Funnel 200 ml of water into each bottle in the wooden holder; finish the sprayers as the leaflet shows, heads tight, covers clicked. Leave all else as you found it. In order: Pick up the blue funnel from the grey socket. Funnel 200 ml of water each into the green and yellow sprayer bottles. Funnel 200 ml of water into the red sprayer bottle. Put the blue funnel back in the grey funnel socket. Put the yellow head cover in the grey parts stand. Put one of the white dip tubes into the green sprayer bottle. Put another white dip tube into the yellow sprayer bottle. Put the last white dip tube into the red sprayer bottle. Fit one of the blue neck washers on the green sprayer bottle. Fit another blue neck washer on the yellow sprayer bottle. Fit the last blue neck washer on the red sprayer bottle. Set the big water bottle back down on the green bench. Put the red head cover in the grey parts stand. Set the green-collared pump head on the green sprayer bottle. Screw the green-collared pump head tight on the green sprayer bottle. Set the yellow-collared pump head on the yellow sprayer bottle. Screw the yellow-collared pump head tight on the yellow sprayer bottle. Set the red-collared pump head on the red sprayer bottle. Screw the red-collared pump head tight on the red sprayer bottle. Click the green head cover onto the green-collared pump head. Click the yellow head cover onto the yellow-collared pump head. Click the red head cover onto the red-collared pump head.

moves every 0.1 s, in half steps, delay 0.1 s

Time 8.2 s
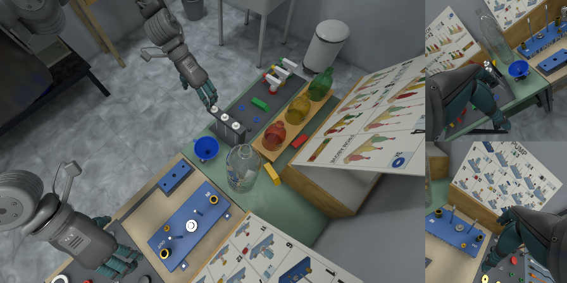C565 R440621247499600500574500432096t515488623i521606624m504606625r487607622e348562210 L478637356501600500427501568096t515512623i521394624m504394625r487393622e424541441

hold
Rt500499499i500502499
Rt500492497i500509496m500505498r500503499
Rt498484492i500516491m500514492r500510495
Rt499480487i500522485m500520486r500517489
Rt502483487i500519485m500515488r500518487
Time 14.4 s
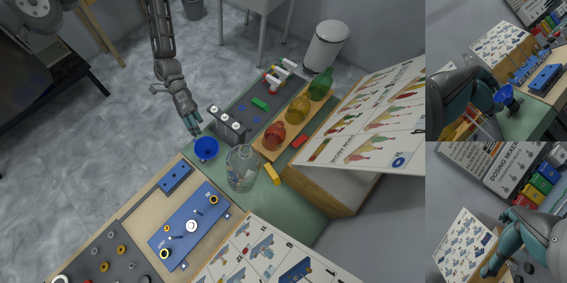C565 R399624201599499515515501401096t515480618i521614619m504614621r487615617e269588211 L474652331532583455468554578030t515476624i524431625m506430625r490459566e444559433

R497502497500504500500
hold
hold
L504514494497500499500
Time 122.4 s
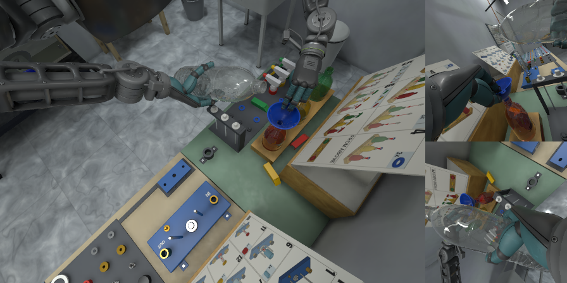C565 R493608343580503559524590464074t513504624i521593625m504593625r488596622e378539291 L547626334477585453522551583000t516460624i525450626m507445625r489456556e555574461

R485488446469512482500e437544499 L500480500
R485492448469512482500 L500460500
R485496448470512484500e441560502 L497444503
R485500448472512483500e447570506 L492440507500498500500
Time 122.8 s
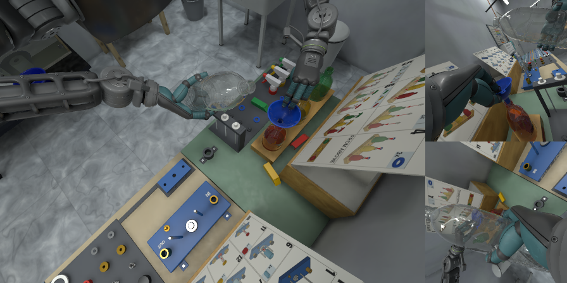C565 R490606332585504552531576443074t512504624i521593625m504593625r488596622e365550291 L547621334477585453522552583000t516460624i525450626m507445625r489456556e556570462

R485506448471512481500 L474456526500490500500
R486510450471512481500 L456476546500484500500
R485516452471512481500e470556510 L444490559500480500500
R485520452471512481500e476554510 L440496561502478499500
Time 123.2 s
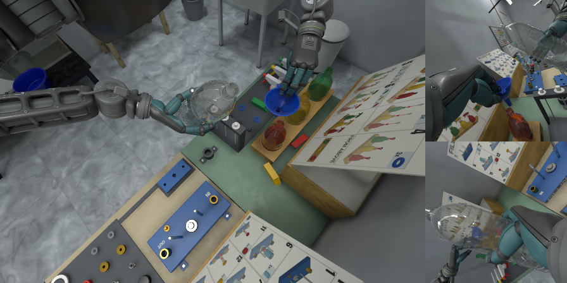C565 R488607321590503544535557426074t513504624i521593625m504593625r488596622e357562293 L541613340481585451516552584000t516460624i525450626m507445625r489456556e554560472

R485524452471514481500e480546510 L438498560502478499500
R487524451471514481500 L440496559500480500500
R486526454471512481500 L450498552500482500500
R487528456469512482500e508530499 L461500544502486499500e486462519
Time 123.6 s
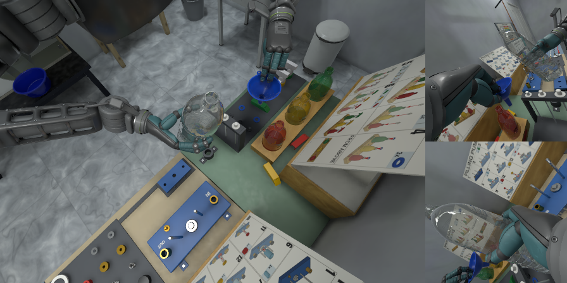C565 R485612311594498535534535413074t513504624i521593625m504593625r488596622e354570294 L529612352489585449503552585000t516460624i525450626m507445625r489456556e550544478

R488528455471512481500 L477502524502492499500
R489526457474512483500t502523499i500484500r500497500
R490520465477508486500
R492514475483506490500 Le501508504
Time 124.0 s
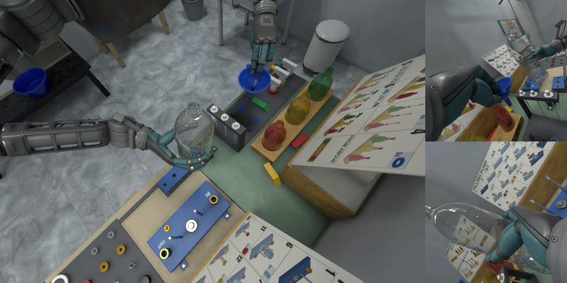C565 R483617302596492529529512405074t513503624i521592625m504593625r488595622e357574293 L525612357492586449499551586000t516460624i525450626m507445625r489456556e550542480

R495508487491504495500t501521500i500486501 L500500500500500500500
Rt501519500i500488501m501492500
Rt501518500i500489501m501493500
hold
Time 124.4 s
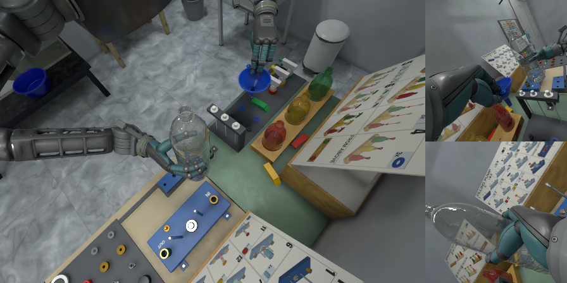C565 R482619299596490527528506404074t513503624i521592625m504592625r488595622e358575293 L525612357492586449499551586000t516460624i525450626m507445625r489456556e550544480

Rt501520500i500487501
Rt501522500i500486501m500492500
Rt501523499m500491499 B500498500
B500489500
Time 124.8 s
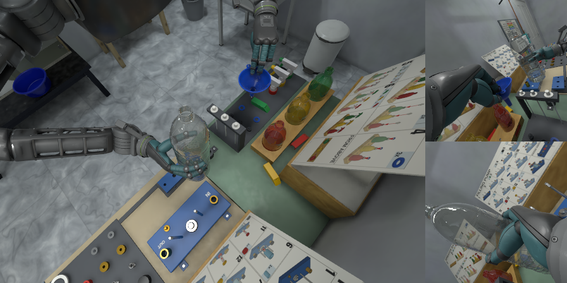C565 R482619299596490527528506404074t513503624i521592625m504592626r488595622e358575293 L525612357492586449499551586000t516460624i525450626m507445625r489456556e550544480

B500475500
B500460500
B500449501
Rt501520500i501487501m501493500 B499441501
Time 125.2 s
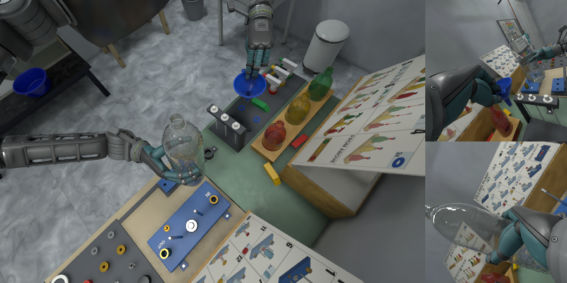C565 R474619291596490527527506404074t513503624i521592625m504592625r488595622e349575283 L517612349492586449499551586000t516460624i525450626m507445625r489456556e540544470

Rt501519500i501488500 B499437501
Rt501518500 B500436500
Rt501519500m500493499 B500441500
Rt501518500i500489501 B499449500
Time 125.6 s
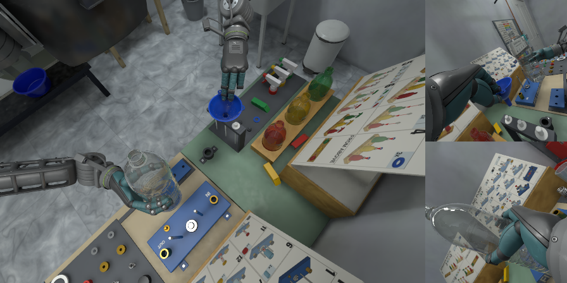C565 R459619275596490527528506404074t512503624i521592625m504592626r488595622e335575268 L502613333492586449498551586000t516460624i525450626m507445625r489456556e526544456

Rt501517500i500490501r500499500 B499461501
Rt501516501i500491501m500494500 B500474501
hold
Ri500490501
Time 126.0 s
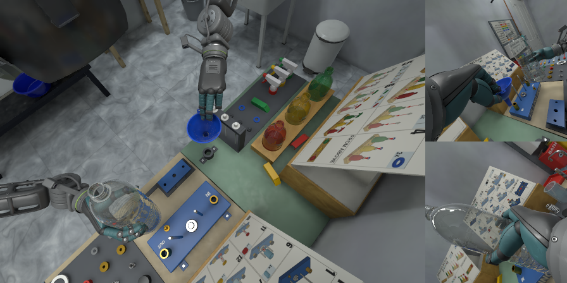C565 R446619261596490527528506404075t512502624i521592625m504592625r488595622e323575255 L489612319492586449498551586000t516460624i525450626m507445625r489456556e514543443

Rt503523500i500487501m500492500r500498500
Rt503524499i500486500m500491499r500497500
Rt503525499
Rt502524499
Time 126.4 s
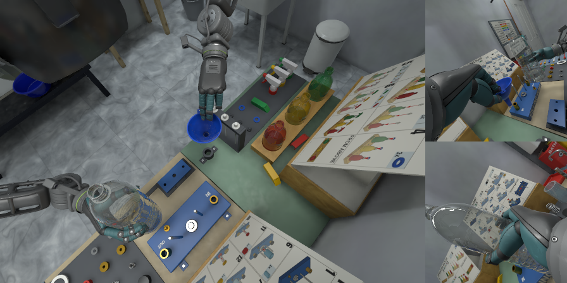C565 R447619263596490527528506404075t512503624i521592625m504592626r488595621e323575256 L490612320492586449498551586000t516460624i525450626m507445625r489456556e514544443

Rt502523499i500487501
Rt502520500i500488501m500492499
Rt502517500i500489501m500493499
Rt502515501i500490501m500494500
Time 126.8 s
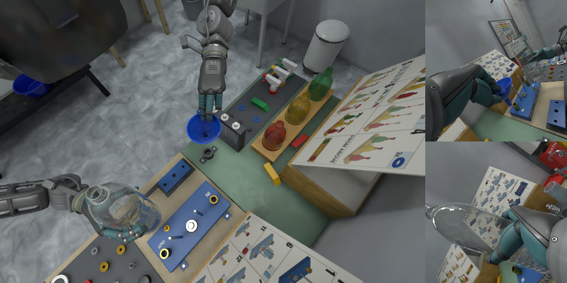C565 R447619262596490527528506404074t512503624i521592625m504592625r488595621e323575256 L490612320492586449498551586000t516460624i525450626m507445625r489456556e514544443

Rt501514501
R500496500t502522500i500487501m501492500 L496510501500492500500
Rt502525499 L486528503500476500500e509514484
Ri500486500 L474548506499458498500e519540467
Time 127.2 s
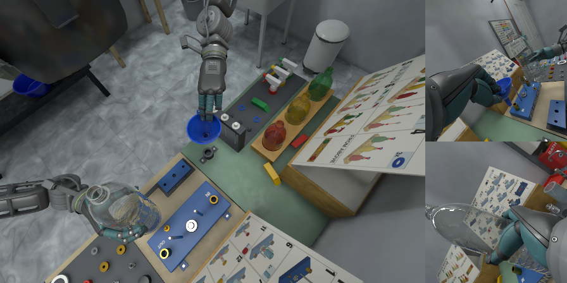C565 R447619262596490527528506404075t512502624i521592625m504592625r488595621e323575256 L490613320493586449497551586000t516460624i525450626m507445625r489456556e514543443

Rm500492499r500497500 L469566508499446498500e528562440
L466572511499440498500e529586415
Ri500486501 L466572511499438498500e521602390
L466570511499438498500e507604370
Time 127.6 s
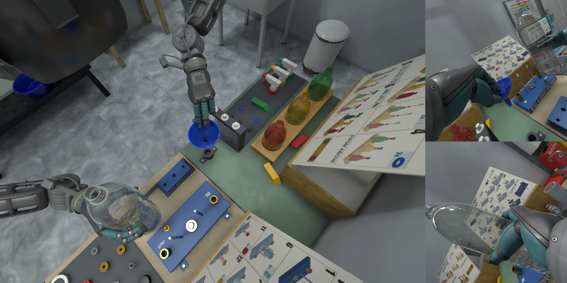C565 R447618262596490527528506404074t512503624i521591625m504592625r488594621e323575256 L485625322511585449468552580000t516460624i525450626m507445625r489456556e519555432

L467574509499440498500e492604361
L470582506499442498500e473612367
R500500500501500502500 L475582503499454498500e464606398
L483566500499474498500e471574443
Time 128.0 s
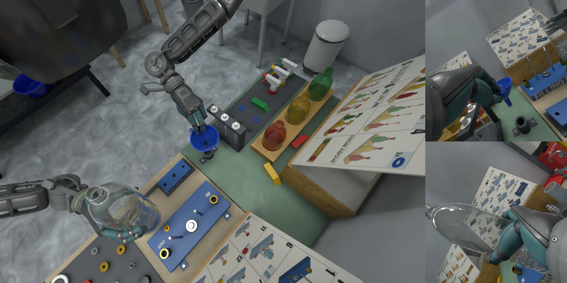C565 R447619262596490527528506404074t512503624i521592625m504592625r488595621e323575256 L478643324533585460436552557000t516460624i525450626m507445625r489456556e516582401

L496544500e484536476
L502520499
hold
hold
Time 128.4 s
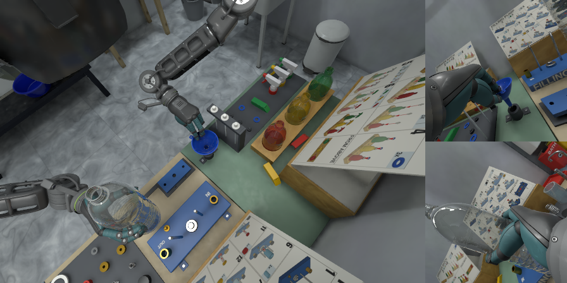C565 R447619262596491527528507404074t512503624i521592625m504592625r488595621e323575256 L477651325537585462433553552000t516460624i525450626m507445625r489456556e514586398

hold
L500514500499500503500e496520510
L498528501497500503500e496536521
L498536501e492540518
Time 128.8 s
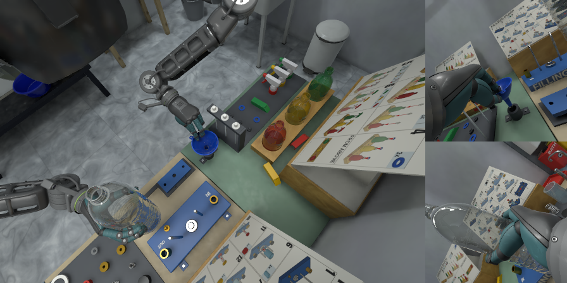C565 R447619262596491527528507404074t512503624i521592625m504592625r488595621e323575256 L477651324536585461432552552000t516460624i525450626m507445625r489456556e514587399

L497536499e491536516
L499534498e490536517
L500532500e491530514
L500520500
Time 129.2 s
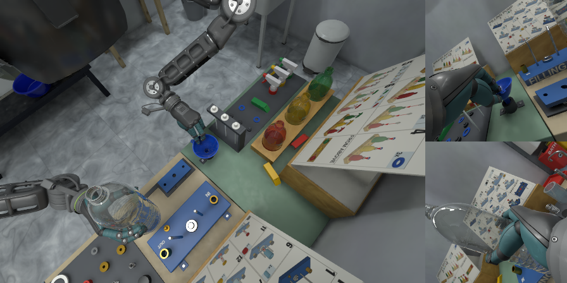C565 R447618262596491527528507404074t512503624i521592625m504592625r488595621e323575256 L477659324535585461432552551000t516460624i525450626m507445625r489456556e512595403

hold
hold
hold
Lt503485494i496509496m499506497
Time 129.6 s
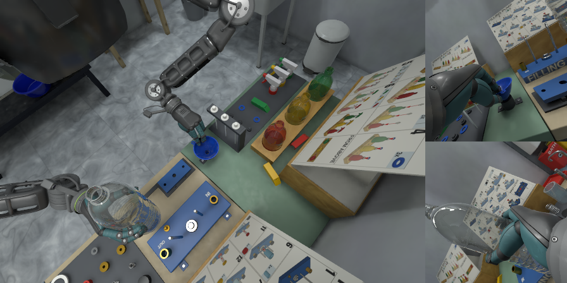C565 R447619262596491527528507404074t512503624i521592625m504592625r488595621e323575256 L477661324535585461432552551000t516460624i525450626m507445625r489456556e511598403

L500498500t501495498i499503499m500502499
L500498500t500501500i500499500m500499500
L499496503t501503500i501497500m500497500
Lt501505500i500495500m500495500
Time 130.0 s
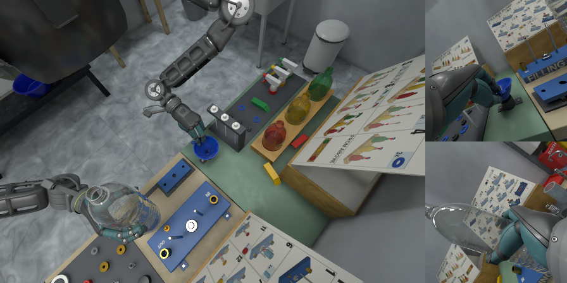C565 R447619262596491527528507404074t512503624i521592625m504592625r488595621e323575256 L476661324535585461432552551000t516461624i525449626m507445625r489456556e511597404

L499494503t500517500i501481500m500483500r500502504
L492478507t499515500i501480500m499486500r501503506
L489458511t499511500i499486500r501503506
L500444494501496502500t499503500m499498500r500501506e509478496
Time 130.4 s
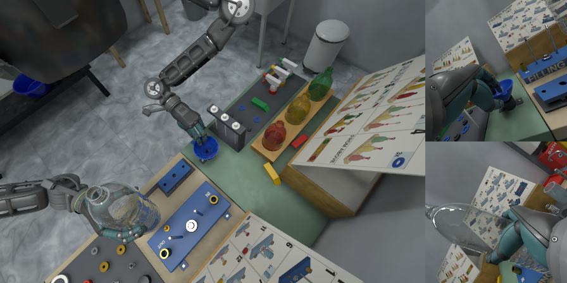C565 R447619262596491527528507404074t512503624i521592625m504592625r488595621e323575256 L475658326535585461432552551031t516476625i526430626m507430625r490459560e512596405

L520440468499488503500i498500500e507476484
L544456437498474507500r500500503e496488467
L563482419499458509500r500500502e485510457
L576498414500450511500e474522446
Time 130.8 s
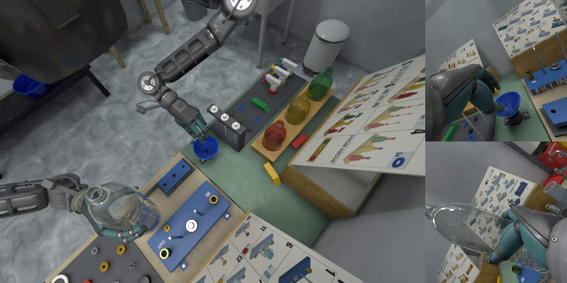C565 R447619262596491527528507404074t512503624i521592625m504592625r488595621e323575256 L479649320536586463426551545034t515477625i524429626m506429625r490460565e513593402

L581504418499446513500e472522445
L590508430497446514500e472518451
R502498499 L597514442497446514500e472516457
L604522459497448514500e476514467
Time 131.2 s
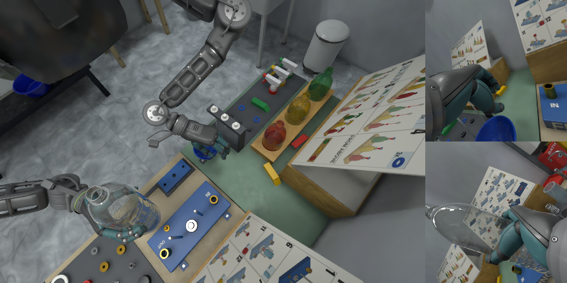C565 R447619262596491527528507404074t512503624i521592625m504592625r488595621e323575256 L498650303539590479410542510033t515477625i524429626m506429625r490460566e506598389

L609528472495448515500e478512472
L612530484495450515500e479512474
L610532489494450513500e477508470
L602540492494456513500
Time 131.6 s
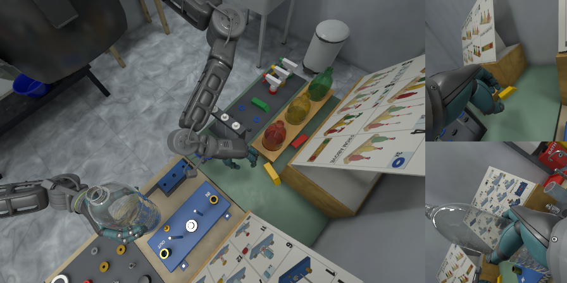C565 R447619262596491527528507404074t512503624i521592625m504592625r488595621e323575256 L520655298534593490408531474033t515477625i524429626m506429625r490460566e501601382

L590546492496464510500
L562548495498478505500
L533544496
L512528497
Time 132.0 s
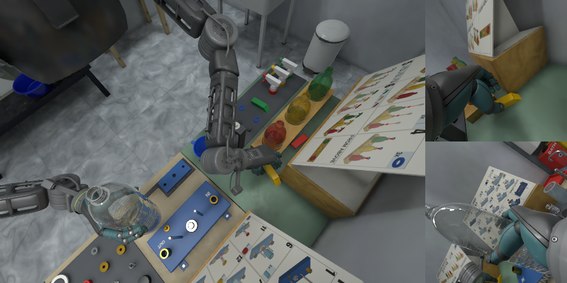C565 R447619262596491527528507404074t512503624i521592625m504592625r488595621e323575256 L535663297530595495414524454033t515477625i524429626m506429625r490460566e496602377

L502512499
Rt501523499r500496501
hold
L502502499t500494500i500507500m500505500
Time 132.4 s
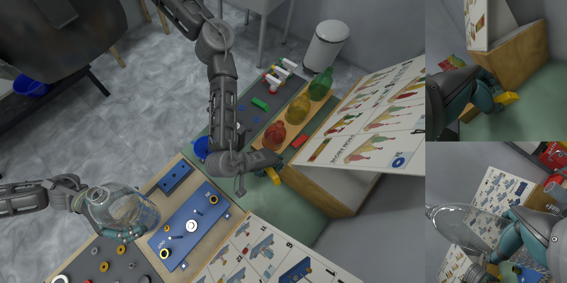C565 R447619262596491527528507404074t512503624i521592625m504592625r488595621e323575256 L537667297530595495415525454033t515477625i524429626m506429625r490460566e494603375

Rr500497500 L506514498498502501500
L510526498t500494500i500507500m500505500
L512532497t500495500i500507500m500505500
L510528498t500495500i500507500m500505500
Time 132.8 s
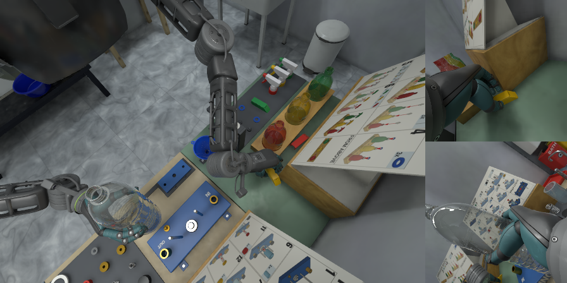C565 R447619262596491527528507404074t512503624i521592625m504592625r488594622e323575256 L538670297530595494414524455022t515472625i524435626m506434625r490460566e494604375

L506518498t500495500i500507500m500501500
Lt500499500i500506500m500499500
Lt500499499i500507499
Li500508499
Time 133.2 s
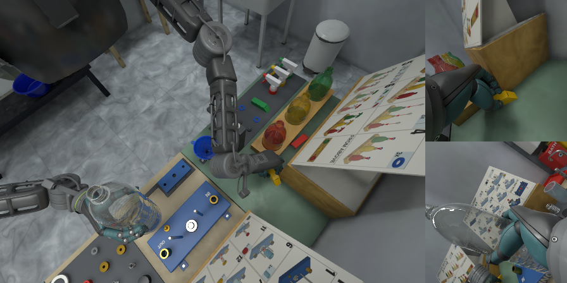C565 R447619262596491527528507404074t512503624i521592625m504592625r488594621e323575256 L540672297531595494415525454019t515472625i524441626m506435626r490460566e492605374

L497518497t501491498i500505498m500503499
L494516496t501482496i499507497m500507498r500500498
L488498496t502475493i498510496m500510497r500500497
L483472500t502475492i497512495m499508496e519488514
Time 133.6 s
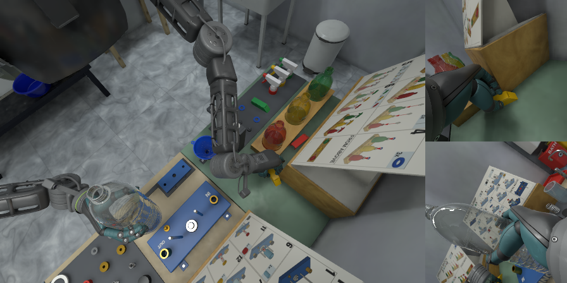C565 R447619262596491527528507404074t512503624i521592625m504592625r488594621e323575256 L539672297531595494415525454016t515470625i525442626m507437625r490460565e493605375

L476444505501508502500i497513495m499510495r500500497e538478530
L473424513500516500500t502488496i499505498m499506497r500500497e550472545
L467410520502524499500t502492497i499506498
L465402525502528499500t500506504i500501502m501498504r500500504
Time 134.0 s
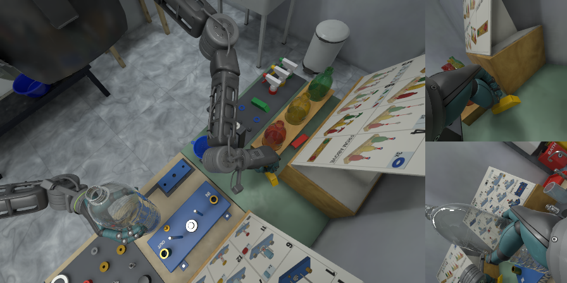C565 R447619262596491527528507404074t512503624i521592625m504592625r488594621e323575256 L534660298530595492411525461000t515455621i524448624m506445621r490460561e502600383

L475432519503520501500t500505503
L490472508t500503503m501500503
Rt503523499 Lt501498501m500504501
L499500498500500500500m500505500
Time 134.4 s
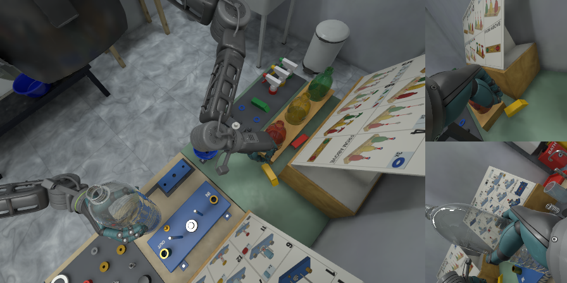C565 R447619262596491527528507404074t512503624i521592625m504592625r488594621e323575256 L530649301529595490408525471000t514460624i523449626m507443625r490460566e506597388

L500500500m500506500
R500496500 Lt501492497i499504498m500503498
Lt501489496i499506498m499504498r500500497
Lt502486495i498507497m499504497
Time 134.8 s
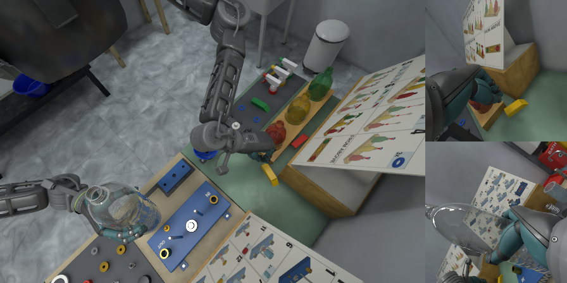C565 R447618262596491527528507404074t512503624i521592625m504592625r488594621e323575256 L530649301529595490408525471000t515457625i523450626m507448625r490460566e506597389

R502500499 Lt503480491i497510495m499508495r500500497
Lt503482493i497509496m499507496r500500497
Lt503481492i498509496m499508496
Lt502488494i499505497m500503497r500500499
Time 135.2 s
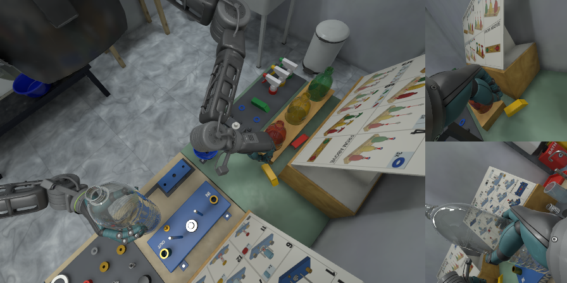C565 R447618262596491527528507404074t512503624i521592625m504592625r488594621e323575256 L530649301529595490408525471000t514455624i523450625m506448624r490460562e506597388

Lt501505499i501493500m500493500r500500502
Lt500521501i502483501m501483501r500500505
Lt500524501i501481501m500482501
Li500485500m500487501
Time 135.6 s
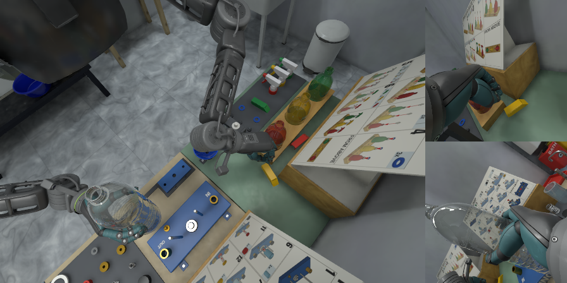C565 R447618262596491527528507404074t512503624i521592625m504592625r488594621e323575256 L530649301529595490408525471001t515459623i525443625m506441624r490460563e506597388

Lt500509500
hold
Lt501500501i499500500m501500500
L509512494502494506500
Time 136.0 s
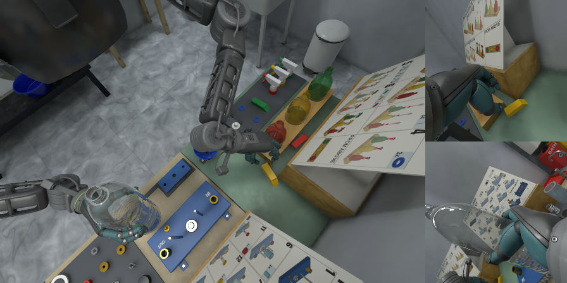C565 R447618262596491527528507404074t512503624i521592625m504592625r488594621e323575256 L530649301529595490408525471035t515478624i525429625m506429625r490460566e506597388

L518528486503486514500
L524542480505482517500
L526546479506480519500
L524548484504482516500
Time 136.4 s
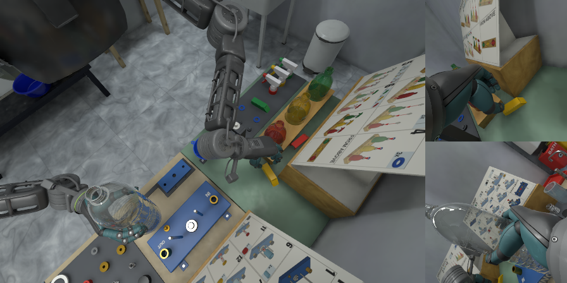C565 R447618262596491527528507404074t512503624i521592625m504592625r488594621e323575256 L533655299521598495409517463033t515477625i524429625m507429625r490460566e501599381

L519546488503486512500
L512548493
L507546497501498502500
L506542500
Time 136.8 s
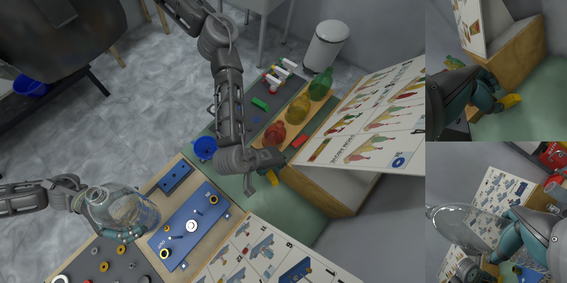C565 R447618262596491527528507404074t512503624i521592625m504592625r488594621e323575256 L537665297514599498411511456033t515477625i524429625m507429625r490460566e495601375

L504534499500500500500
R500498500 L504528500
L504526499
L506520498
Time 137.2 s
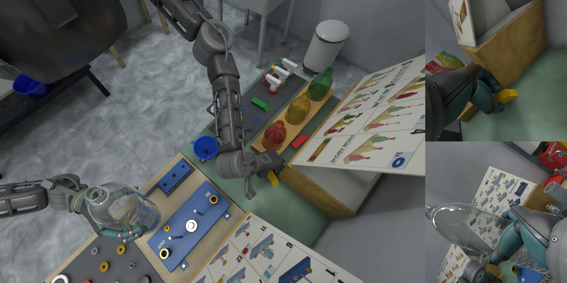C565 R447618262596491527528507404074t512503624i521592625m504592625r488594621e323575256 L537672297513599498411511456033t515477625i523430625m507429625r490460566e492603373

hold
hold
L500498500t500497500i501502500m500502500
L499500503t500494500i501505500m500505500
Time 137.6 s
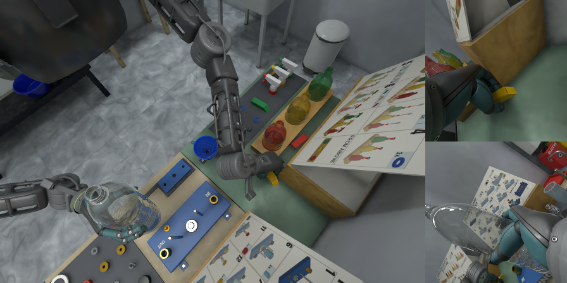C565 R447618262596491527528507404074t512503624i521592625m504592625r488594621e323575256 L537674297514599498411512456033t515477625i523430625m507429625r490460566e492604373

hold
Lt500494500i500505500m500505500
Lt500495500i500505500m500505500
Lt500498500i500503500m500505500
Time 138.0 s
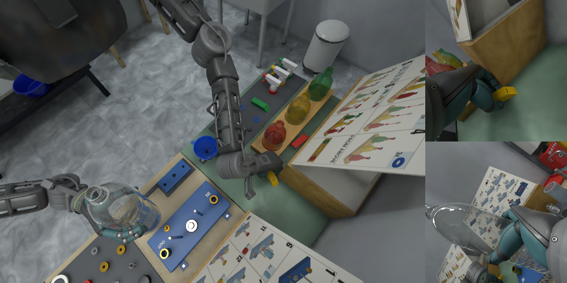C565 R447618262596491527528507404074t512503624i521592625m504592625r488594621e323575256 L537674297514599498411511456022t515471625i524435626m507434625r490460566e492604374

Lt500495498m499502499
L497496499t501486496i499506498m499505498r500500498
L493478499t502477492i498510497m499508496r500500497e512488504
L488456498t502476492i498511496m500510496
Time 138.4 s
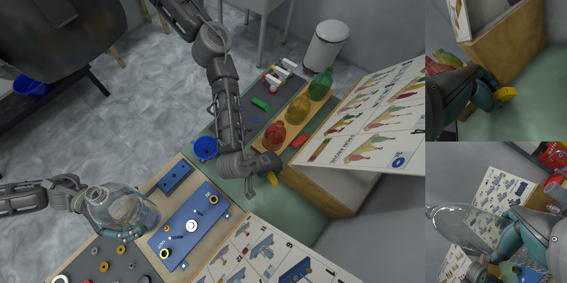C565 R447618262596491527528507404074t512503624i521592625m504592625r488594621e323575256 L537674297513599498411511456020t515470625i524436626m506436625r490460565e492604374

L487438501500504500500i498512496m500511496r500500497
L484428509500508500500r500500497
L481412518502514499500t503477492
L480398525502520499500r500499497e553466558
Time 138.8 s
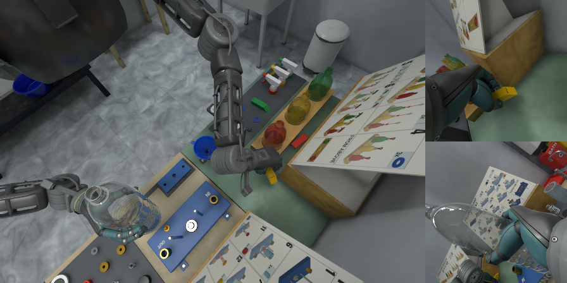C565 R447618262596491527528507404074t512503624i521592625m504592625r488594621e323575256 L534660298514599497409512459018t515469624i524437625m507436625r490459561e500599381

L480390530502524499500e553458558
L480388532502526499500e548456556
L479392540502528499500m499511495r500499497e543458560
L478402552502530499500
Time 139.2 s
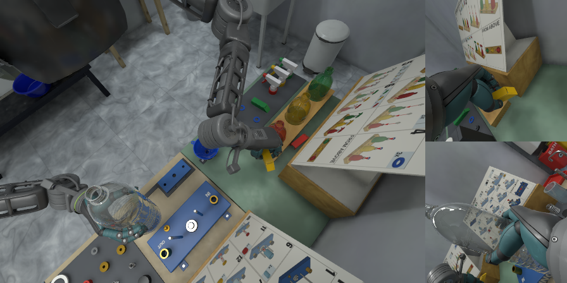C565 R447618262596491527528507404074t512503624i521592625m504592625r488594621e323575256 L530641304515599496405513473018t515469624i524437625m507436625r490458559e508593390

L480426575502534499500
L484454590501536502500
L491492601501534502500
L495520601501530502500
